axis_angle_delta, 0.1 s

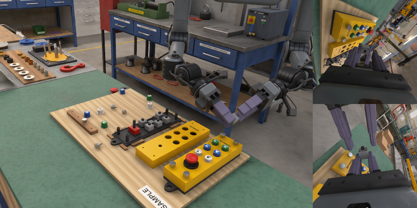R 489 -16 142, 56 71 -43, 61 0 79, 23. L 464 19 161, 56 -70 -44, 61 0 79, 44. Base. Camera 1234 -106 565, -87 -16 -47, -21 98 5

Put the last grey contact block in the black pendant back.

right position: 0.0 0.0 0.0; gripper: 0.0
left position: 0.8 -1.0 -0.5; rotation: 0.00 0.00 1.00 0.5; gripper: 0.4
